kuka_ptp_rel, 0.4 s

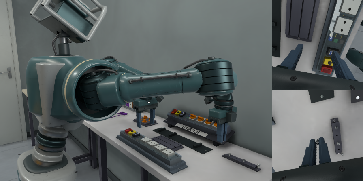R joints 106 54 -115 88 -81 78 -58, 504 -335 952, 1 -1 -100, 100 0 1, 8. L joints 97 13 -101 103 -86 79 -1, 384 -16 948, 1 -1 -100, -100 0 -1, 66. Torso joints 400. Base. Camera -203 -780 1288, 56 81 -18, 82 -57 -1

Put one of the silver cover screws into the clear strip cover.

R: PTP_REL {A1 4.42, A2 6.71, A3 -2.42, A4 22.90, A5 -4.14, A6 -0.45, A7 16.30}
R: GRIP(0.0)
L: PTP_REL {A1 -0.23, A2 11.04, A3 -1.06, A4 -3.97, A5 -0.13, A6 0.60, A7 -15.49}
